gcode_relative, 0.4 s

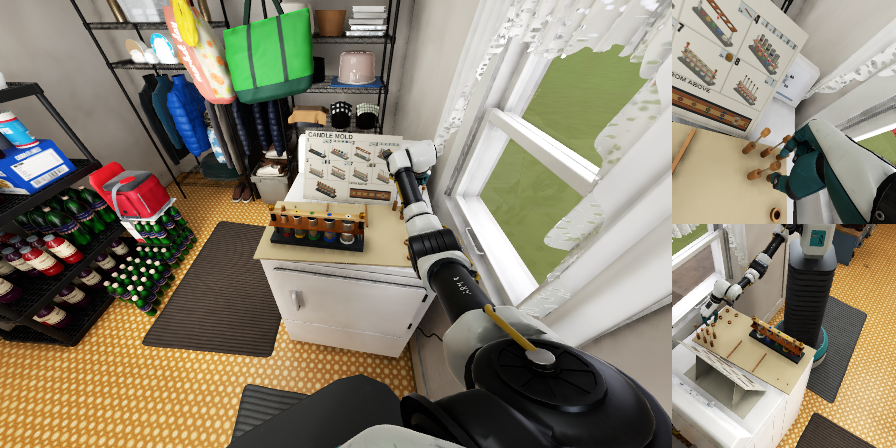R 581 -594 1067, 0 0 -100, 64 -77 0, 14, tips 15 26 125, 15 67 126, 6 43 74, -10 40 66, -21 39 60. Base. Head -26 43. Camera 67 -42 1558, 66 -32 -69, -44 -90 0

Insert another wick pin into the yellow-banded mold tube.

G91 G1 X0.4 Y0.4 Z-10.7 A-0.1 B-0.3 C0.0 S14.4
